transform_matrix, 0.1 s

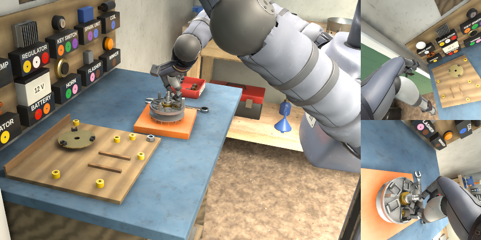R 500 -188 91, -22 -22 -95, 72 -70 0, 4, tips 15 32 124, 16 57 125, 6 44 68, -10 40 60, -21 40 54. L 580 119 443, 0 0 -100, -100 -9 0, 96, tips 15 12 123, 21 -106 124, 4 -106 125, -13 -107 122, -28 -104 102. Base. Camera 331 877 570, 12 -88 -46, -98 -17 6
right matrix: 0.661 0.719 -0.215 0.500 0.685 -0.696 -0.218 -0.188 -0.307 -0.003 -0.952 0.091; gripper: 0.004; thumb: 0.015 0.032 0.124; index: 0.016 0.057 0.125; middle: 0.006 0.044 0.068; ring: -0.010 0.040 0.060; little: -0.021 0.040 0.054
left matrix: 0.089 -0.996 -0.002 0.580 -0.996 -0.089 -0.002 0.119 0.002 0.003 -1.000 0.443; gripper: 0.096; thumb: 0.015 0.012 0.123; index: 0.021 -0.106 0.124; middle: 0.004 -0.106 0.125; ring: -0.013 -0.107 0.122; little: -0.028 -0.104 0.102
base: 0.000 0.000 0.000

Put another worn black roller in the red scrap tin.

right matrix: 0.661 0.718 -0.216 0.500 0.684 -0.696 -0.219 -0.206 -0.308 -0.003 -0.951 0.106; gripper: 0.000; thumb: 0.016 0.036 0.123; index: 0.017 0.053 0.124; middle: 0.006 0.044 0.067; ring: -0.010 0.041 0.060
left matrix: 0.089 -0.996 -0.002 0.579 -0.996 -0.089 -0.002 0.119 0.002 0.002 -1.000 0.443
